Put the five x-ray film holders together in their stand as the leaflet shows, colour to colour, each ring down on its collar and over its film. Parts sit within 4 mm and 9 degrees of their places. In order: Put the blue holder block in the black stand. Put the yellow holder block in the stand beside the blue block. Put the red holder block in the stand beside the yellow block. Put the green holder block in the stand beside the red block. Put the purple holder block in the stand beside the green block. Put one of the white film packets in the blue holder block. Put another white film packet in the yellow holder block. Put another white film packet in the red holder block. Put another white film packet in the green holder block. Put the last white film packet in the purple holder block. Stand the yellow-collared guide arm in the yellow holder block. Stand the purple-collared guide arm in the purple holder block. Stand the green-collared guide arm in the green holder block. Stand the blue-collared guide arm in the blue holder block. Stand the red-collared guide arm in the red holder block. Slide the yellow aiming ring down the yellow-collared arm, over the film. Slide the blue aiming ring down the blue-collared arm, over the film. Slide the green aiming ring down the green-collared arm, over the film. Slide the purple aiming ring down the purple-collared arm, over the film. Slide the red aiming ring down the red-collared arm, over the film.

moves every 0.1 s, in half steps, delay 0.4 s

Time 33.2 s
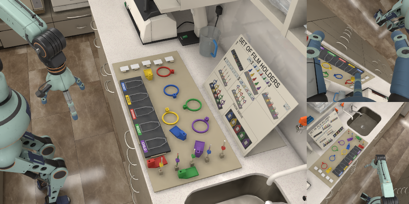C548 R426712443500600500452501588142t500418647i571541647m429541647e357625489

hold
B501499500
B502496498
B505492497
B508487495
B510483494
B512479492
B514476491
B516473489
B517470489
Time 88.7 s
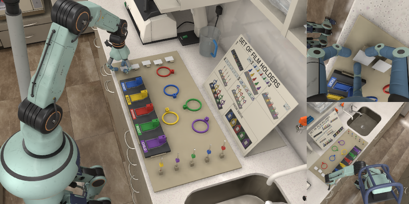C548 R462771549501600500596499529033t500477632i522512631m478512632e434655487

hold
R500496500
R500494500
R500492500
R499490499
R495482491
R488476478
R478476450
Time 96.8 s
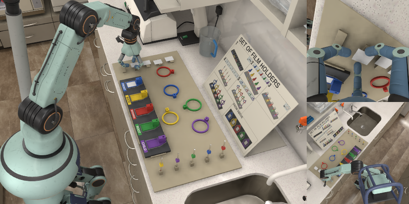C548 R476767553500600500595500530033t500476632i523511632m479512632e439659489

R486490388
R502492387
R521496388
R535500394499502501500
R546512406
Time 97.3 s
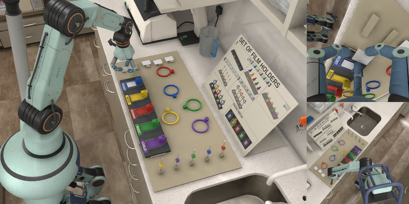C548 R469760534500600501595499530033t500476632i523511632m479512632e431648473

R547526421
R537534449
R521534475
R507522490
hold
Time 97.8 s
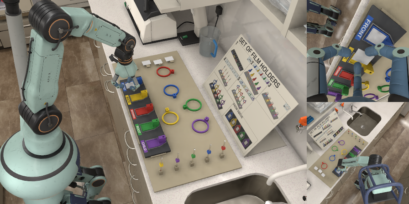C548 R473759508500600501596500530033t500476632i523511632m479512632e426642458

R500500500
hold
hold
hold
hold
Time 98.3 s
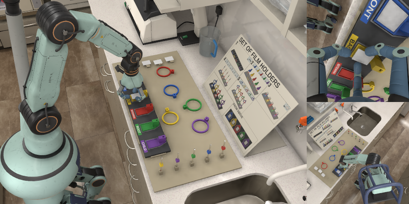C548 R479766498500600500596500529033t500476632i523511632m479512632e430644459

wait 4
R500508503499502499500
R500514503496504496500
R500512503497504497500t500499500i499501500m500501500
Rt500497500i501502500m498502500
R499502499t500495501i502503501m497502501
Rt500496501
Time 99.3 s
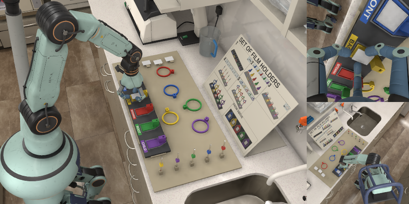C548 R479767498500600500596500529033t500476632i523511632m479512632e430644460

hold
Ri503502501m498501500
R501498501t500498500i505503501m496502500
R501480504m496503500
R501458510i503502501m498502500
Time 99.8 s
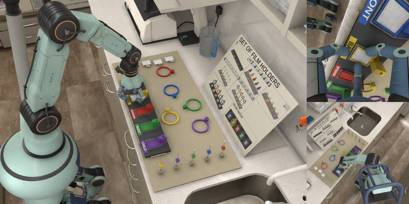C548 R479768498502600499596499527038t500472632i523513632m477513632e431644460

R505440528i500500501
R509436554i499500500m500499500
R515454584m500499500
R519482605501498501500
R519508618
R519524618501498501500
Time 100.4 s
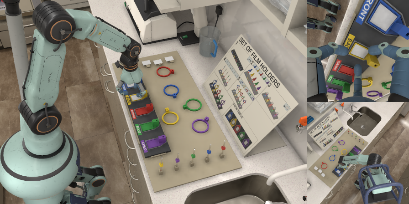C548 R480760501502600499596499527046t500470633i528516633m473516632e427643459

R518534620
R518538617
R520540615504498502500
R517538607
R514532580
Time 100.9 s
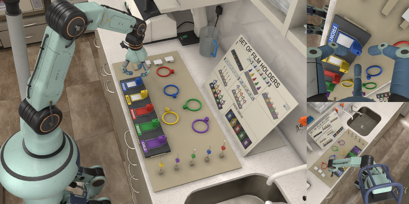C548 R484756529501600499596500528045t500470633i527516633m473515632e436650473

R509524551
R505512526
hold
hold
hold
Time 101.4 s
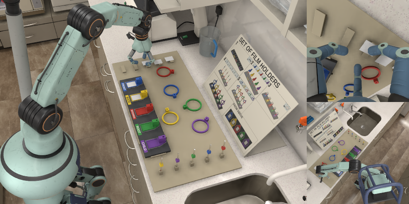C548 R489765557499600499596501529045t500470633i527516633m473515632e445666493

R500506500t500499500i501500500m500501500
R497514503497498497500
R497518503
R497518503497500500500
R500514500
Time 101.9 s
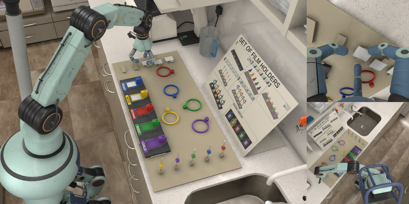C548 R489767560500600500596500529045t500470633i527516633m473515632e445668495

R501508501
Rt500510500i489494500m510494501
hold
R501502501t500511500i489494500m510494501
R501502504t500500499i499499498m500500499
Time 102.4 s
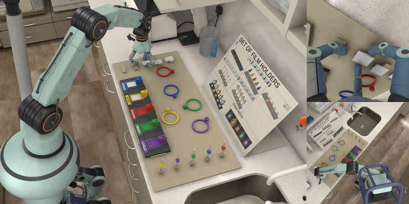C548 R489770561501600498595500530046t500469633i527516633m473516632e446670497

R500504503500500500500t500498499i498500497m501500498
R500504503
Ri499501499
R501500501
R501500501
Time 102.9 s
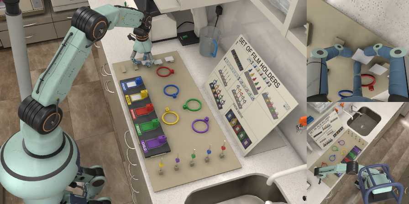C548 R489770561501600498595500530028t500480632i520510634m479511634e446670497

hold
hold
hold
hold
hold
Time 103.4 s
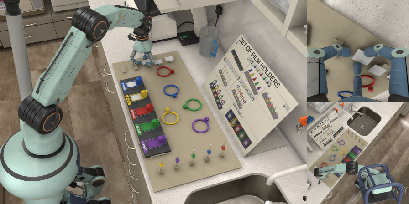C548 R490771562501600498595500530031t500477632i521511632m478511632e446671497

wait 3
R500498500
R500496500
R500492500
R500488500
R493478495
R481466485
R459462462
R440466438
R430474418
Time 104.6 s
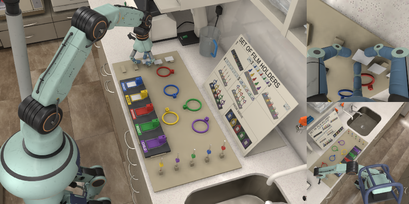C548 R490769562501600498595500530031t500477632i521511632m478511632e446670497

R426482402t500501500i497499499m503500499
R436492393
R449500386
R466504381500500503500t500501500m503499499
R483506379
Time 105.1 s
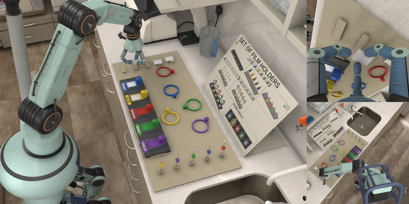C548 R477761549502600499595499530031t500477632i520511632m478511632e437656485

R505508376
R523510378
R541512386499502501500
R555512392
R565512399
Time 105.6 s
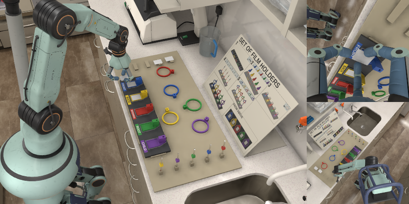C548 R466761518501600500595499530030t500478632i520511632m479511632e426643464

R569512406
R556514431500500500500
R540514458
R522508480
hold
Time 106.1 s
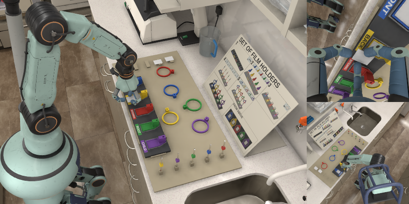C548 R475763491500600500596500529030t500478632i520511632m479511632e424641454

hold
R500500500499500499500
hold
hold
hold
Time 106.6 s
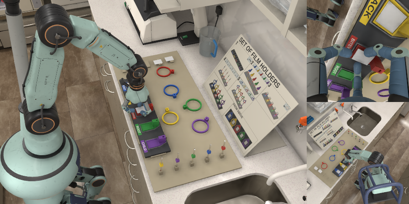C548 R485766477500600500596500529030t500478632i520511632m479511632e429642454

hold
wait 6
R501502501496504501500
R503506500490506501500
R501510501491506502500
R500508500496504501500
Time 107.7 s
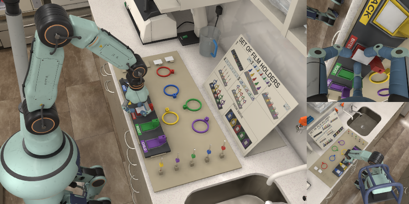C548 R485766477500600500596500529030t500478632i520511632m479511632e429642454

R500506500497502500500t500498500i500501500m501500499
R500504500t500495501i503503501m498502500
R500502500t500492501i506504501m495504501
Ri507505502
Ri507505502
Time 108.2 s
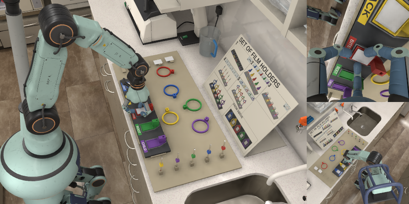C548 R486768477499600494597503525030t500478632i520511632m479511632e431643455

Ri506504502
Ri506504502
R500498500i506503503
R501482501i505503503
R504462504
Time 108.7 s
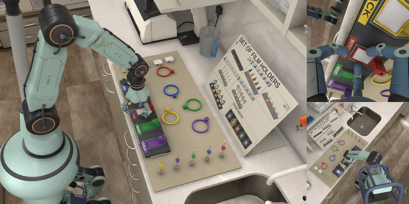C548 R486768477499600494597502525042t500470633i524514631m474515633e431643455

R513452520i498499500
R528452542i497498499
R547466571501500501500
R556484593503498500500
R554498605503498500500
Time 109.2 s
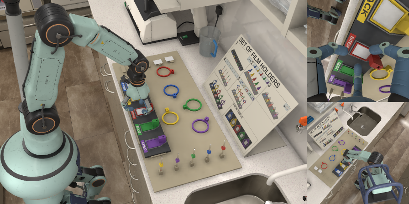C548 R486762478499600494597502525047t500470633i530517634m474515633e429642454

R549506612503498500500
R542514616504498499500
R535520617
R526522620504498499500
R519522621504496499500
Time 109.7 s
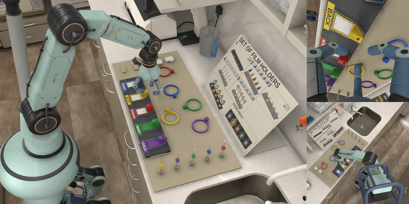C548 R499756500499600495596503526044t500470633i527515633m474515633e437647462

R509522622
R500522620504498499500
R493522616506498497500
R489520609
R488518582
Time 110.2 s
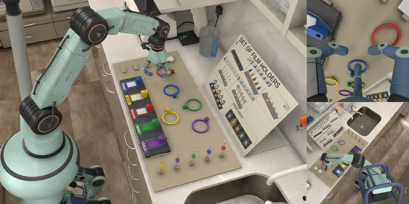C548 R507761533499600497596502528044t500470633i527515633m474515633e449660479

R491514555
R495508527
hold
hold
hold
